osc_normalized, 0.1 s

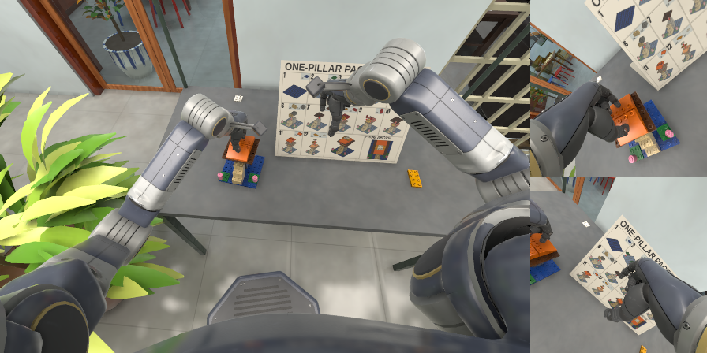R 490 -213 234, 1 0 -100, 100 1 1, 47, tips 15 4 124, 15 89 125, 6 43 74, -10 40 66, -21 39 60. L 531 14 126, 1 -1 -100, -94 34 -1, 23, tips 14 -20 124, 15 -73 125, 6 -43 74, -10 -40 66, -22 -39 59. Base. Camera 93 -9 645, 51 -6 -86, -12 -99 0

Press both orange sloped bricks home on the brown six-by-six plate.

[0.000, 0.000, 0.000, 0.000, 0.000, 0.000, 0.01, 0.000, 0.000, 0.000, 0.000, 0.000, 0.000, 0.000, 0.000, 0.000, 0.000, 0.000, 0.000, 0.000, 0.000, 0.000, -0.001, 0.000, -0.003, 0.000, 0.020, 0.003, 0.55, 0.000, 0.000, 0.000, 0.000, 0.000, 0.000, 0.000, 0.000, 0.000, 0.000, 0.000, 0.000, 0.000, 0.000, 0.000, 0.000, 0.000, 0.000]
